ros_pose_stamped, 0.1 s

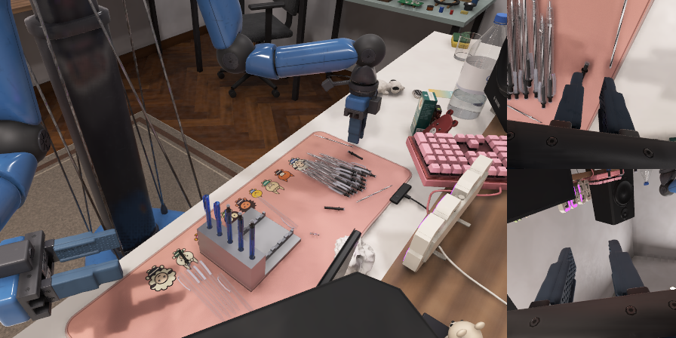R 465 -297 986, 50 87 0, -87 50 1, 40. L 469 394 808, 8 -4 -100, -13 99 -5, 22. Base. Camera 792 -404 1375, -50 58 -64, 76 65 1
right_pose: {position: {x: 0.4651, y: -0.2970, z: 0.9858}, orientation: {x: -0.351, y: 0.614, z: 0.354, w: 0.612}}
right_gripper: {position: 0.0400}
left_pose: {position: {x: 0.4694, y: 0.3936, z: 0.8078}, orientation: {x: -0.066, y: 0.997, z: -0.025, w: 0.039}}
left_gripper: {position: 0.0220}
base: {forward: 0.0000, left: 0.0000, turn_left: 0.000}

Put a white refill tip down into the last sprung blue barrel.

right_pose: {position: {x: 0.4649, y: -0.2972, z: 0.9858}, orientation: {x: -0.351, y: 0.613, z: 0.355, w: 0.612}}
left_pose: {position: {x: 0.4696, y: 0.4124, z: 0.7968}, orientation: {x: -0.083, y: 0.996, z: -0.004, w: 0.008}}
base: {forward: 0.0001, left: 0.0000, turn_left: 0.000}
